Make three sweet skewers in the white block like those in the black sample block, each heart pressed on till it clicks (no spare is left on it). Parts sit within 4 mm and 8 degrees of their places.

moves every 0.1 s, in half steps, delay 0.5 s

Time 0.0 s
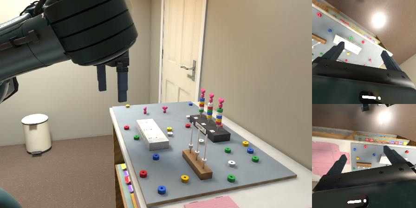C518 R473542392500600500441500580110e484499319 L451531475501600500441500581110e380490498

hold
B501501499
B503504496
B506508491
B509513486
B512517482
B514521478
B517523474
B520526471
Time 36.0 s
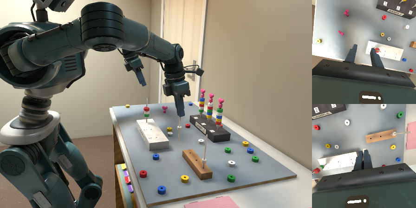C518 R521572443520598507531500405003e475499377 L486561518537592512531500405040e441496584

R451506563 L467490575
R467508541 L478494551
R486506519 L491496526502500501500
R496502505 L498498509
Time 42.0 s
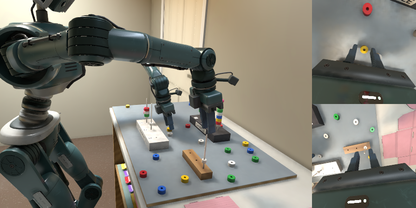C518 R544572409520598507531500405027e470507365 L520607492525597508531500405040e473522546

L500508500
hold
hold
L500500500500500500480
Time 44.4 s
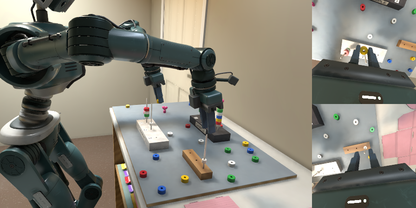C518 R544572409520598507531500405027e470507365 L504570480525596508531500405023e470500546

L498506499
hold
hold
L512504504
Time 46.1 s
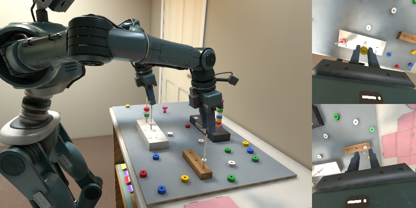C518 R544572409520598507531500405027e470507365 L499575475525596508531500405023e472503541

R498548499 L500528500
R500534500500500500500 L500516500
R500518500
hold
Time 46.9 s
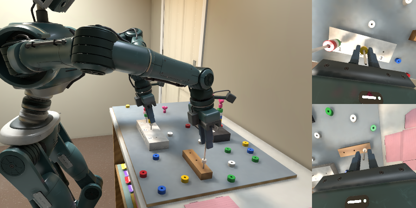C518 R544586409520598507531500405021e472512366 L499594475525596508531500405023e474512539

hold
hold
hold
hold
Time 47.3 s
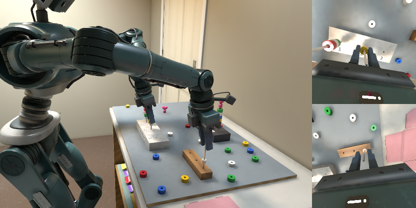C518 R543586409520598507531500405016e472512366 L499594475525596508531500405028e474512539

hold
R500482500 L500480500
R499462502 L500456500
R492444507 L498426503500502500500
R485438517 L497404508501504498500
R466452542 L494398518501504498500
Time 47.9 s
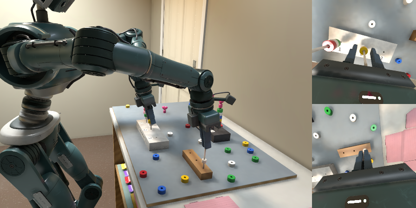C518 R543586409520598507531500405003e472512366 L499594475525596508531500405040e474512539

R446474562 L490408530501504498500
R437490575e500476507 L483444547500504497500e472462551
R435498578e505476516 L474484565501504496500
R435502578 L469512582502506497500
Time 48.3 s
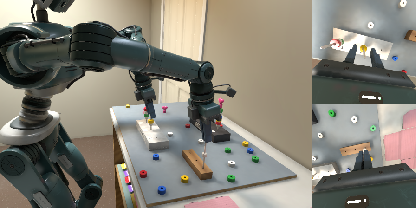C518 R542577410520598507531500405003e470508365 L499581476525596508530500405040e472503542

R435502578 L468526593502506497500
R435500578 L469532596501506496500
R435502578 L469534596501508496500
R436502577 L473532597502508497500e432524589
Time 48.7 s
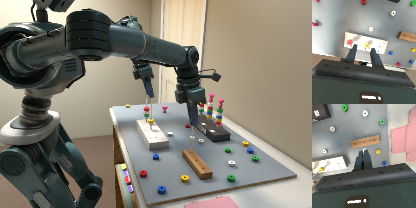C518 R530572423520598506531500405003e470502366 L496565484528596507527500404040e466495553

R439502572 L479532599502506497500e421526586
R454504556 L482532599501506496500e411532581
R468508536 L481532600501508496500
R485506517 L479530599501508496500
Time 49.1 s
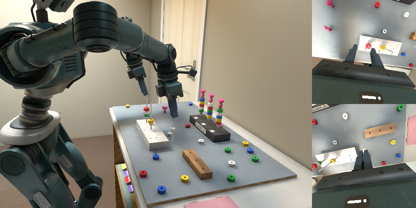C518 R515572440520598506531500405003e473499373 L488571504532595507522500402040e454500574

R496502505 L476528599502506497500
L472528599502504497500
L466528597500504497500
L458528593500506497500
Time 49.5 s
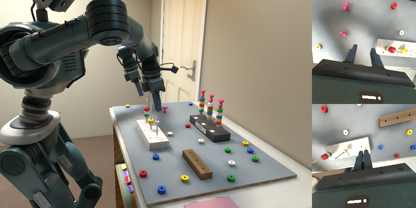C518 R504573454520598506531499405003e477497381 L483578526535593506517500401040e434507592

L455528591501506496500
L454534583501504496500e377532484
L453542570501504498500e401518479
L458554543501504498500e436506482
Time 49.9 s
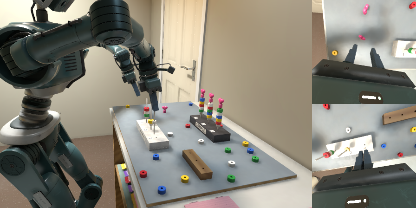C518 R502574455520598506531500405003e477497382 L479584545538592505512500401040e412516600

L466562519e472494491
L478558503501502498500e502486501
L488546496e515486506
L494526495e512494504
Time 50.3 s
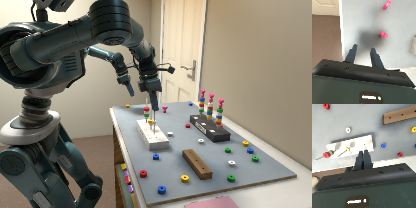C518 R502574455520598506531500405003e477497382 L467592567541591503508500400040e377528598

Le503496502
hold
L500500500
hold
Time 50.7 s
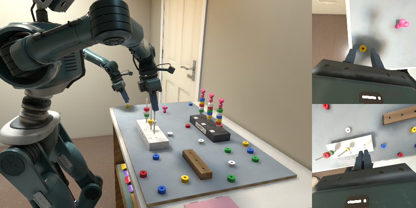C518 R502574455520598506531500405003e477497382 L461605571542591503506500400040e375526598

R506502502
R509506504
R511512506
R509514504 L502500501
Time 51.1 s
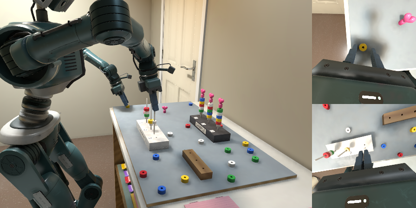C518 R502574455520598506531500405003e477497382 L460607570542591503506500400040e376525598

R506512502 L509500504
R502510501 L515502506
R500510500 L509514504e521490508
R498512499 L503522502500500500480
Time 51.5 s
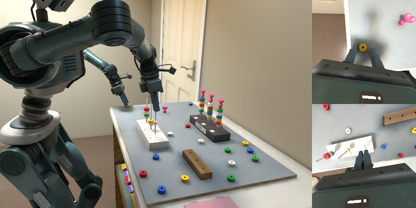C518 R504575456519598506531500405003e478498383 L460607570542591503506500400040e376525598

R498512499 L500516500
R500510500 L500506500
R500508500e500496503
hold
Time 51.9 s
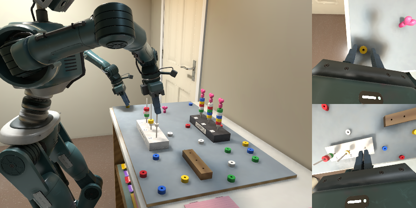C518 R505578456520598506531500405003e478500383 L463608571542591503506500400040e379524599

hold
L500500500500500500497
hold
hold
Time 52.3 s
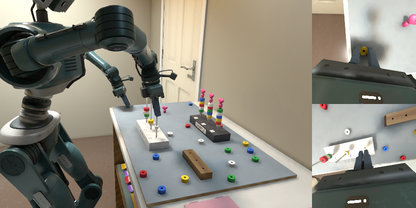C518 R505580456520598506531500405003e479500384 L463610571542591503506500400022e381524599

R500512500 L502482497
R500522500 L509462492
R500522500 L524450478500498500500
R500514500500500500524 L539448461500496500500
R500508500 L546454442500494500500
L546460427500492500500
